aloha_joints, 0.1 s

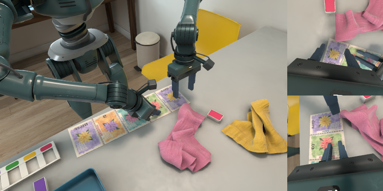R joints 71 29 -99 83 -77 36 -43, 499 -4 17, 9 65 -76, 99 -13 0, 20. L joints 84 27 -100 83 -99 70 51, 534 107 65, 13 -5 -99, -14 -99 3, 64. Torso joints 443. Base. Camera 824 -323 554, -54 45 -71, 67 74 -4
[1.464, 0.473, -1.748, 1.455, -1.728, 1.220, 0.888, 0.58, 1.235, 0.511, -1.724, 1.441, -1.341, 0.626, -0.753, 0.18, 0.443, 0.000, 0.000, 0.000]

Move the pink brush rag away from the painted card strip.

[1.460, 0.444, -1.767, 1.467, -1.873, 1.129, 0.961, 0.58, 1.227, 0.502, -1.729, 1.429, -1.338, 0.634, -0.761, 0.19, 0.442, 0.000, 0.000, 0.000]
